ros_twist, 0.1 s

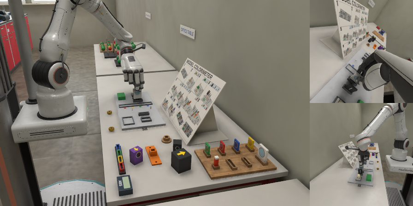R 458 228 95, 3 -1 -100, 15 -99 1, 4, tips 21 52 176, 32 79 176, 9 76 178, -15 61 79, -31 59 72. Base. Camera 248 -1117 592, 21 89 -40, 97 -23 -1

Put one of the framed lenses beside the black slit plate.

twist: {linear: {x: -0.001, y: -0.001, z: -0.028}, angular: {x: -0.03, y: 0.07, z: -0.15}}
gripper: {position: 0.000}
thumb: {thumb_x: 0.000, thumb_y: 0.000, thumb_z: 0.000}
index: {index_x: 0.000, index_y: 0.000, index_z: 0.000}
middle: {middle_x: 0.000, middle_y: 0.000, middle_z: 0.000}
ring: {ring_x: 0.000, ring_y: 0.000, ring_z: 0.000}
little: {little_x: 0.000, little_y: 0.000, little_z: 0.000}
cmd_vel: {linear: {x: 0.000, y: 0.000}, angular: {z: 0.00}}
